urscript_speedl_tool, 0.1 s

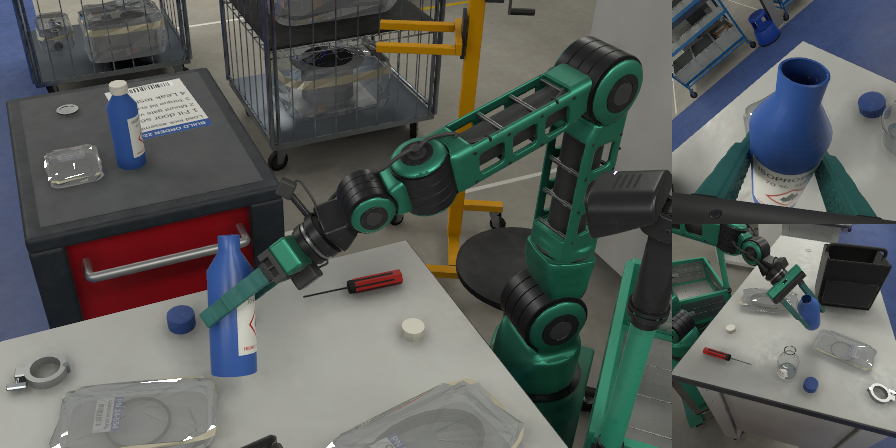R -172 791 876, -77 62 -15, 26 52 81, 64. Camera 1951, 0 59 81, 100 0 0

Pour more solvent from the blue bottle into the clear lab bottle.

speedl(in_tool([0.005, -0.001, 0.022, 0.15, -0.20, 0.57]), a=5)
rq_move(148)
